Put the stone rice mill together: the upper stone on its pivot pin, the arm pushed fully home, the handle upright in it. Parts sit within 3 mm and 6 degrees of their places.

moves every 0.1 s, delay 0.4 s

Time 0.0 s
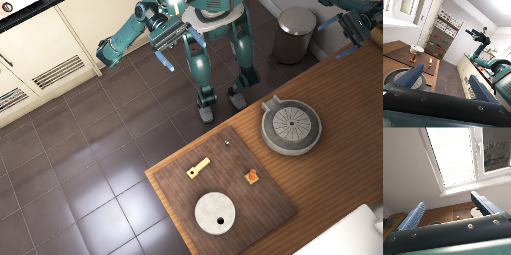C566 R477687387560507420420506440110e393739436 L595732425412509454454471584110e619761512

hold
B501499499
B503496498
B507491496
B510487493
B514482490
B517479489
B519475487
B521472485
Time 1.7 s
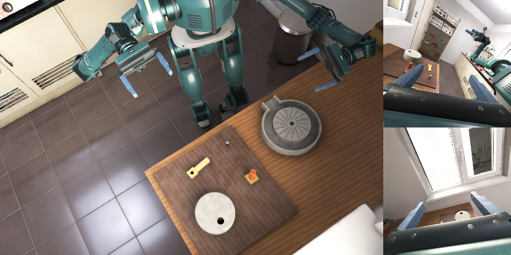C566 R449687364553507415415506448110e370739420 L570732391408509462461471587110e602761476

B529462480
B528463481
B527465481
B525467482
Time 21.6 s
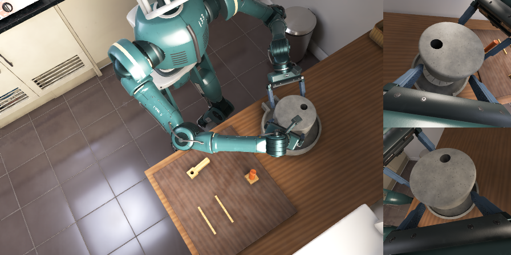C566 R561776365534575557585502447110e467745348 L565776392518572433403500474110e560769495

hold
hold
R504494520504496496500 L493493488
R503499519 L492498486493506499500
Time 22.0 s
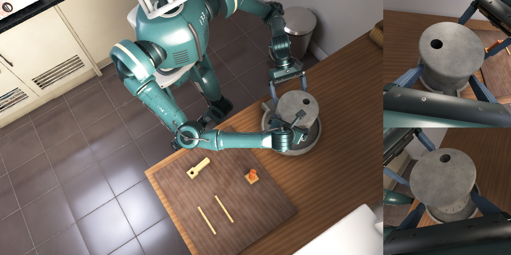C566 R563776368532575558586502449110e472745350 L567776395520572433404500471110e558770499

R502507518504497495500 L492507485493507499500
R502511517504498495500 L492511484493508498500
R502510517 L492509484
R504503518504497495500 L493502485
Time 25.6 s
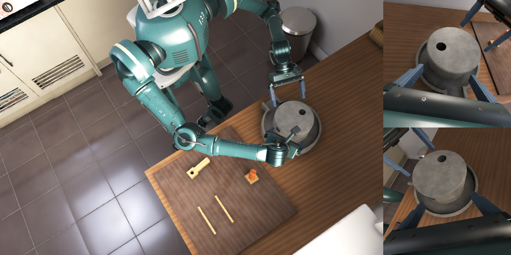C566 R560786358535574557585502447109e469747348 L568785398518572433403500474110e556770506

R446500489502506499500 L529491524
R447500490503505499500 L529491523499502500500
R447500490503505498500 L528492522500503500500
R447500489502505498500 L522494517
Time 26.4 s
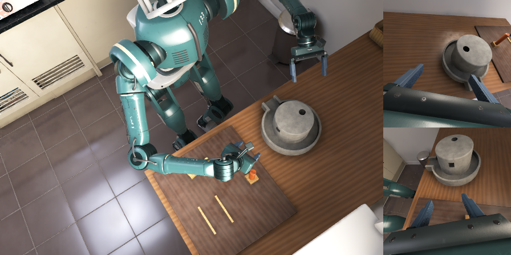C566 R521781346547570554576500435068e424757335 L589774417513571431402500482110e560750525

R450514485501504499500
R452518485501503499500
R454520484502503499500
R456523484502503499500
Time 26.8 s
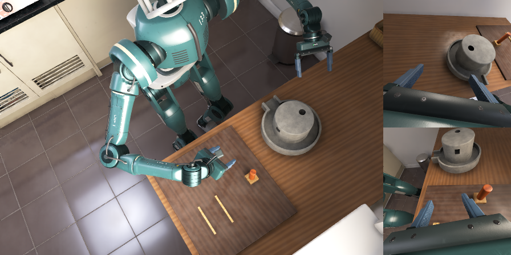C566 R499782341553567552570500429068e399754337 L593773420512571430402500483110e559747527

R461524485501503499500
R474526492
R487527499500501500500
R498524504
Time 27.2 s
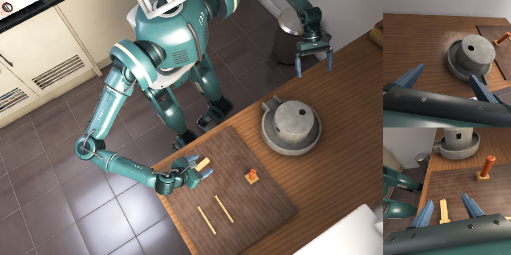C566 R478789335557565550566500425068e381746342 L593773420512571430402500483110e559747527

R503517504
R503508503
hold
R500500501
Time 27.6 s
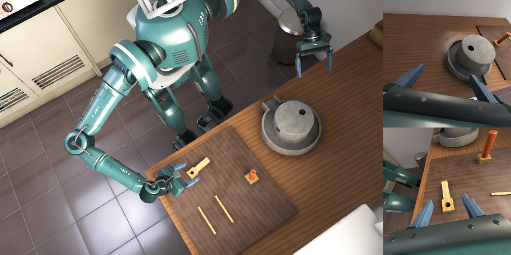C566 R466799332559564549564500423068e375742345 L593773420512571430402500483110e559747527

hold
hold
R502505502500500500484
R503509503
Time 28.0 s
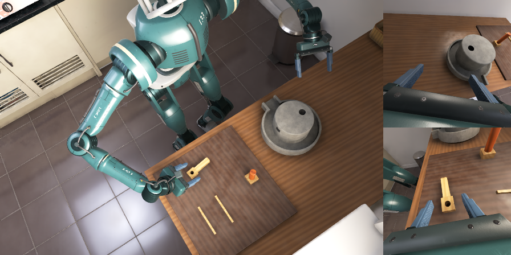C566 R467804333559564549564500423068e376745346 L593773420512571431402500483110e559747527

R503512503
R502512501500501500500
R500508500
hold
hold
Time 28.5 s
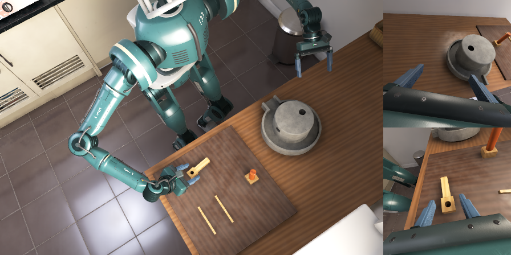C566 R468806334559564549564500423053e376746346 L593773420512571430402500483110e559747527

R500500500500500500460
R500500500500500500460
R500500500500500500460
R500500500500500500463
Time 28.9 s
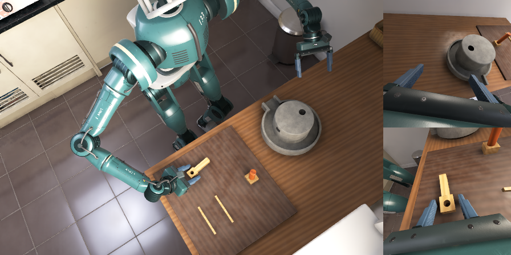C566 R468809334559564549563500423052e377748347 L593773420512571431402500483110e559747527

hold
hold
hold
hold
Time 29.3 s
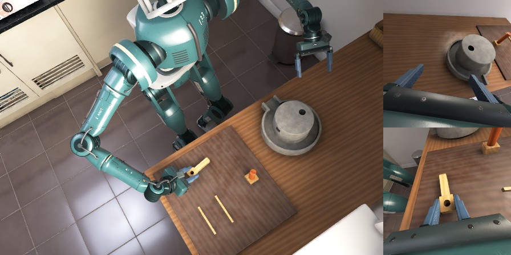C566 R468809334559564549563500423031e377748347 L593773420512571431402500483110e559747527

R502494501
R505487502
R511476504
R517467506
R526463509
R534466513501501500500
R542475515501503500500
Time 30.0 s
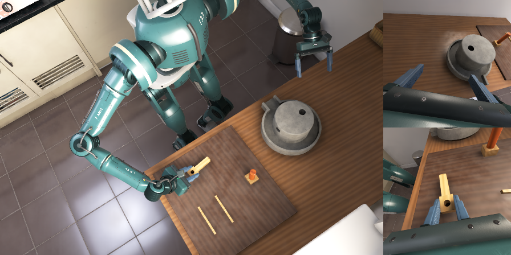C566 R469807334559564548563500423031e377747346 L593773420512571431402500483110e559747527

R546485516500504499500
R549493517500504499500
R550497517500504499500
R550499517500504500500
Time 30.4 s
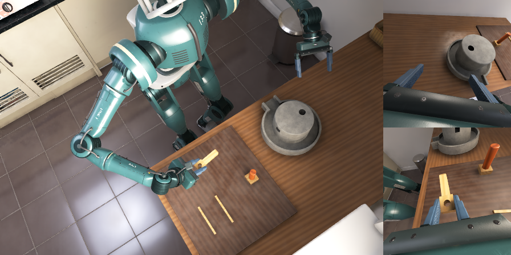C566 R479793338559564548563500422031e380746343 L593773420512571431402500482110e559747527

R549500516500504500500
R549500516500504500500
R549500517500504499500
R545501516500503499500
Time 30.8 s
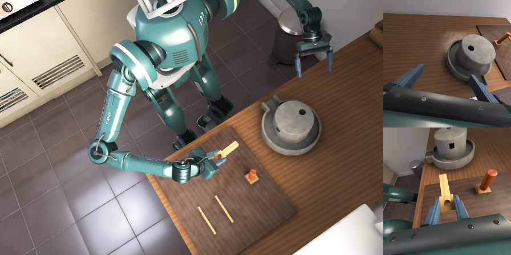C566 R500789345562564545559500419031e393756341 L593773420512571431402500482110e559747527

R538502515500503500500
R527502512
R517502508
R507502504
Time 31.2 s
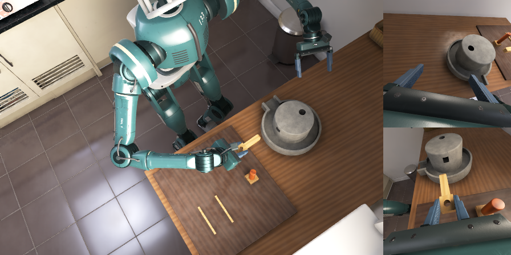C566 R521789351565564542554500416031e412763340 L593773420512571431402500482110e559747527

hold
hold
hold
hold
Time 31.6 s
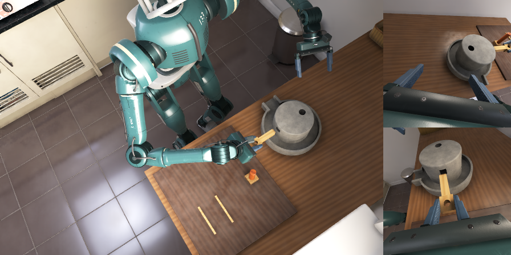C566 R533790356565564540552500415031e423765341 L593773420512571431402500482110e559747527

hold
hold
hold
R500500499
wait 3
R504500502
R508501503499500499500
R510501504
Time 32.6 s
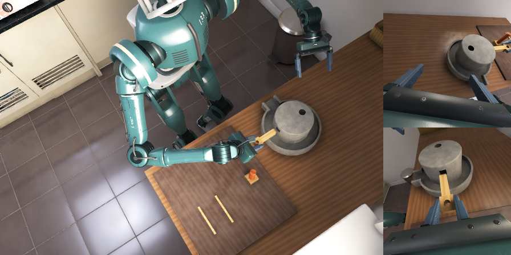C566 R534790357566564540552500415031e424765341 L593773420512571431402500483110e559747527

R510501506
R513500508
R516500510
R518500510500499500500
R517500510
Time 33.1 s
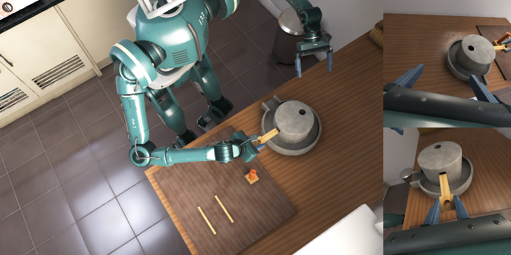C566 R536790357566564540552499415031e426766341 L593773420512571431402500483110e559747527

R513500507
R508500505
R504500502500500500500
hold
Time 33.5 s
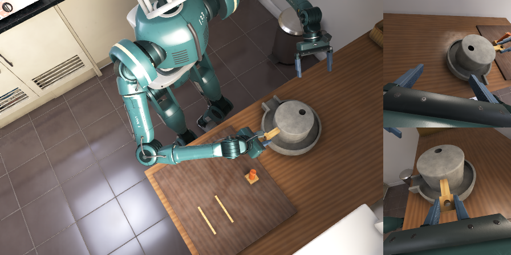C566 R543790361566564540553499415031e432766343 L593773420512571431402500482110e559747527

hold
hold
hold
R501500500500500500519
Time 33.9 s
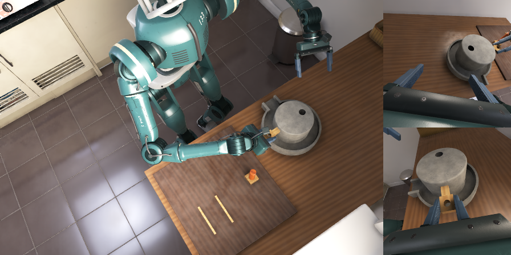C566 R546790364565564541553499415031e436766344 L593773420512571431402500483110e559747527

hold
hold
hold
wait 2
R498497499
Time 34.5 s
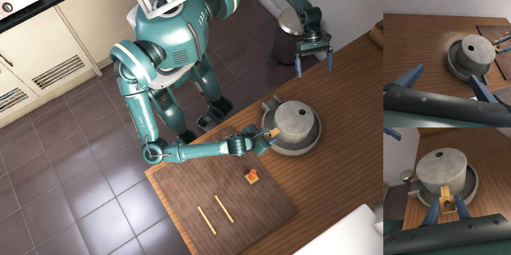C566 R547790364565564541553499415041e437766344 L593773420512571431402500483110e559747527

R496491496
R492481490500500500512
R487473482
R481474472499501501500
R476484461499503503500
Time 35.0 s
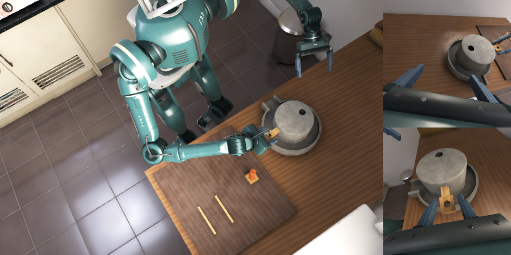C566 R547790364565564541553499415050e437766343 L593773420512571431402500483110e559747527

R474494454499503503500
R474500449498503503500
R475505451498503503500
R477507455498503503500
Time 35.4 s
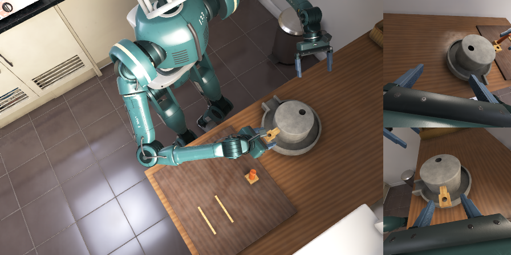C566 R541781356565564540553499415062e432762339 L593773420512571430402500483110e559747527

R485513466499503503500
R495520479
R503525492500501501500
R506522499499501501500
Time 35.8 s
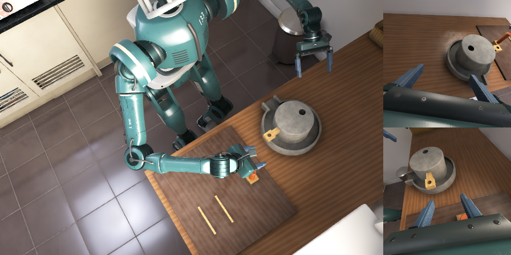C566 R530780336564568535549500413062e424757335 L593773420512571430402500483110e559747527

R506513502
hold
R500502500500500500500
hold
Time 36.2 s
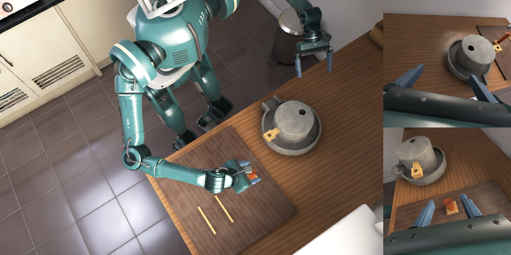C566 R526787326563570533546500411062e422757335 L593773420512571431402500483110e559747527

R500500500
hold
hold
hold
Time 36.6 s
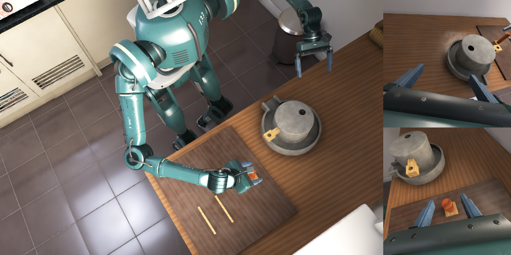C566 R528791327563571532546500411062e424758336 L593773420512571431402500483110e559747527

R502505501500500500482
R503510503
R503513503
R502512501
hold
R500502500
